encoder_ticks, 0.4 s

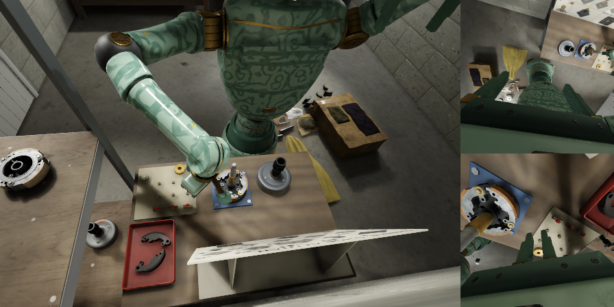R joints 120 45 -123 96 -105 97 -28, 494 -297 932, -14 -11 -98, 68 -74 -2, 17. L joints 161 28 -103 86 -93 140 -173, 374 139 1322, 3 -1 -100, 0 -100 1, 110. Torso joints 282. Base. Camera 781 -286 1527, -55 12 -83, 14 99 6
3413,2564,646,3144,849,3151,1732,17,3874,2366,879,3027,996,3643,84,110,282,0,0,2048

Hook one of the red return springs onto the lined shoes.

3312,2487,606,2770,907,3343,1737,17,3876,2366,879,3027,996,3645,83,110,281,0,0,2048
